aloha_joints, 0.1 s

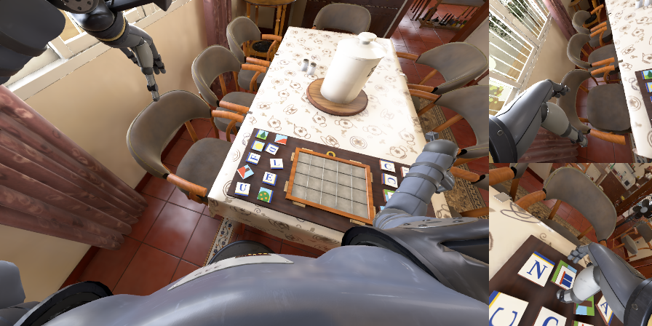R joints 11 34 49 68 -22 -86 66, 270 -770 45, 0 0 -100, -53 -85 0, 70, tips 15 4 124, 24 89 125, 6 89 125, -10 41 66, -22 39 60. L joints 97 38 -69 109 68 -98 65, 539 131 420, 0 0 -100, -100 0 0, 96, tips 15 12 123, 21 -106 124, 4 -106 125, -13 -107 122, -28 -104 102. Torso joints 716. Base. Camera 118 -12 654, 53 -10 -84, -18 -98 0
[1.693, 0.671, -1.209, 1.899, 1.193, -1.713, 1.126, 1.00, 0.015, 0.012, 0.123, 0.021, -0.106, 0.124, 0.004, -0.106, 0.125, -0.013, -0.107, 0.122, -0.028, -0.104, 0.102, 0.195, 0.592, 0.860, 1.185, -0.377, -1.503, 1.146, 0.73, 0.015, 0.004, 0.124, 0.024, 0.089, 0.125, 0.006, 0.089, 0.125, -0.010, 0.041, 0.066, -0.022, 0.039, 0.060, 0.716, 0.000, 0.000, 0.000]

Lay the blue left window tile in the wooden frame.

[1.693, 0.672, -1.209, 1.899, 1.193, -1.713, 1.126, 1.00, 0.015, 0.012, 0.123, 0.021, -0.106, 0.124, 0.004, -0.106, 0.125, -0.013, -0.107, 0.122, -0.028, -0.104, 0.102, 0.193, 0.584, 0.859, 1.155, -0.383, -1.470, 1.166, 0.72, 0.015, 0.004, 0.124, 0.024, 0.089, 0.125, 0.006, 0.089, 0.125, -0.010, 0.040, 0.066, -0.022, 0.039, 0.060, 0.716, 0.000, 0.000, 0.000]
